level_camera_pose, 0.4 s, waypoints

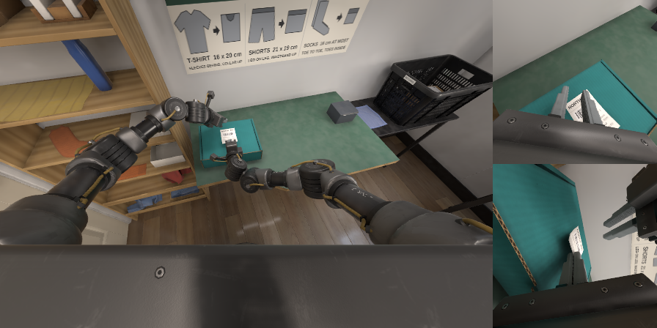R -79 617 520, -18 32 93, -6 -95 32, 0. L -117 557 616, 35 70 62, 83 8 -56, 24. Base. Head 0 57. Camera 711, 0 84 54, 100 0 0
R480654380482532593494405532000 L471639404535570562583508444024 B500500500 E500500

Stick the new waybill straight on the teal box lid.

R480654380482532593494405532002 L469643401536576553582501443024 B500500501
